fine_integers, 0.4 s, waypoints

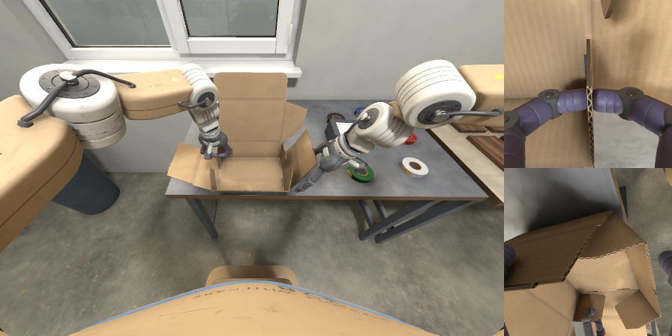R 411 -166 125, 25 32 -91, -90 43 -10, 120, tips 0 -69 146, 0 68 147. L 531 123 52, 16 -1 -99, 2 100 0, 0, tips 0 9 128, 0 -6 130. Base. Head 0 52. Camera 102 -2 536, 61 0 -79, 0 -100 0
41143,-16609,12494,-14847,23001,1906,12037,0,-6905,14593,0,6792,14655,53109,12330,5200,238,29762,-92,0,0,898,12833,0,-554,13013,0,0,0,-14,9068

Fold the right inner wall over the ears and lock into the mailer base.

41351,-10649,10580,-16458,22056,-3482,11641,0,-6531,14583,0,6563,14653,52387,12345,4232,368,29755,-111,0,0,-454,12006,0,1579,11568,13,16,-5,-10,9038
